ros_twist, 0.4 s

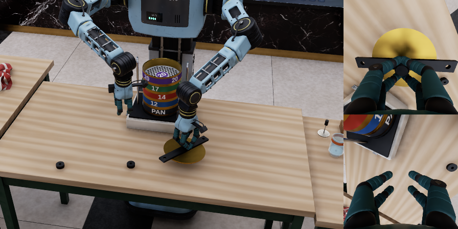R 467 -91 160, -22 -11 -97, 88 40 -25, 31, tips 18 -24 131, 19 24 130, -19 24 131, -19 -24 131. L 543 164 85, 0 0 -100, 79 -62 0, 0, tips 19 5 129, 19 -4 131, -19 -3 131, -19 6 132. Base. Camera 1833 307 1145, -80 -12 -58, -17 98 3

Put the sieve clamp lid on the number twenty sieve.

right_twist: {linear: {x: 0.067, y: -0.051, z: -0.001}, angular: {x: 0.04, y: -0.07, z: 0.53}}
right_gripper: {position: 0.032}
right_thumb: {thumb_x: 0.000, thumb_y: 0.000, thumb_z: 0.000}
right_index: {index_x: 0.000, index_y: 0.000, index_z: 0.000}
right_middle: {middle_x: 0.000, middle_y: 0.000, middle_z: 0.000}
right_ring: {ring_x: 0.000, ring_y: 0.000, ring_z: 0.000}
left_twist: {linear: {x: -0.011, y: -0.007, z: 0.159}, angular: {x: 0.04, y: 0.03, z: -0.29}}
left_gripper: {position: 0.000}
left_thumb: {thumb_x: 0.000, thumb_y: 0.000, thumb_z: 0.000}
left_index: {index_x: 0.000, index_y: 0.000, index_z: 0.000}
left_middle: {middle_x: 0.000, middle_y: 0.000, middle_z: 0.000}
left_ring: {ring_x: 0.000, ring_y: 0.000, ring_z: 0.000}
cmd_vel: {linear: {x: 0.000, y: 0.000}, angular: {z: 0.000}}
